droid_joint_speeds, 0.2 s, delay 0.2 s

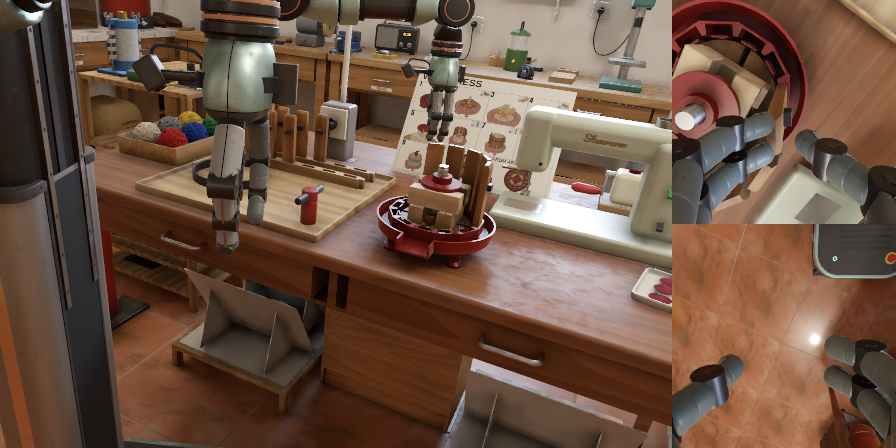R joints -30 6 138 0 -108 -89, 246 -271 278, 0 -9 -100, -5 99 -9, 54, tips 0 -36 145, 12 35 146, -12 35 146. L joints 16 23 75 25 -93 -90, 496 397 212, 0 -4 -100, -10 99 -4, 13, tips 0 16 145, 12 -15 146, -12 -14 147. Torso joints 945. Base. Camera 345 -691 470, -3 91 -41, 99 6 8

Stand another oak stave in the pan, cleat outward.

[0.01, 0.04, -0.01, 0.05, 0.00, 0.03, 0.56, 0.000, 0.000, 0.000, 0.000, 0.000, 0.000, 0.000, 0.000, 0.000, -0.58, 0.67, 0.26, 0.62, 0.35, 1.90, 0.74, 0.000, 0.000, 0.000, 0.000, 0.000, 0.000, 0.000, 0.000, 0.000, 0.000, 0.000, 0.000, 0.00]
